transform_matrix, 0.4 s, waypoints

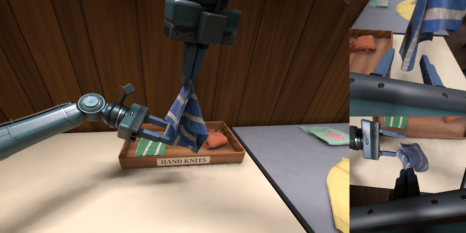R 405 -53 1142, 22 13 -97, 26 -96 -7, 2. L 460 -4 978, -10 -93 -36, -98 15 -11, 51. Base. Camera 120 -6 1210, 88 -6 -47, -7 -100 0
right matrix: 0.940 0.263 0.216 0.405 0.239 -0.962 0.133 -0.053 0.242 -0.074 -0.967 1.142; gripper: 0.002
left matrix: -0.155 -0.983 -0.098 0.460 -0.342 0.147 -0.928 -0.004 0.927 -0.110 -0.359 0.978; gripper: 0.051
base: 0.000 0.000 0.000

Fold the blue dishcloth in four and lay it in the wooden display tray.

right matrix: 0.940 0.265 0.216 0.405 0.240 -0.962 0.133 -0.052 0.243 -0.073 -0.967 1.143; gripper: 0.001
left matrix: -0.156 -0.983 -0.097 0.460 -0.341 0.146 -0.929 -0.004 0.927 -0.111 -0.358 0.978; gripper: 0.011
